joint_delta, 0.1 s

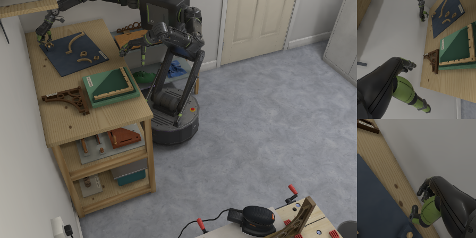R joints 85 83 -94 66 106 -38 -23, 500 -642 112, 13 -6 -99, 99 -4 13, 14, tips 17 27 106, 17 68 108, 6 43 75, -10 40 67, -22 39 59. L joints 92 34 -48 60 100 -88 -67, 612 194 361, 40 -13 -91, -1 99 -14, 96, tips 15 12 123, 21 -106 124, 4 -106 125, -13 -107 122, -28 -104 102. Torso joints 383. Base. Camera 1728 1132 1370, -61 -36 -71, -52 86 0

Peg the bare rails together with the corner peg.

R472518498457534486504499t500500500i500500500m500500500r500500500l500500500 L500500500500500500500500 B500500500
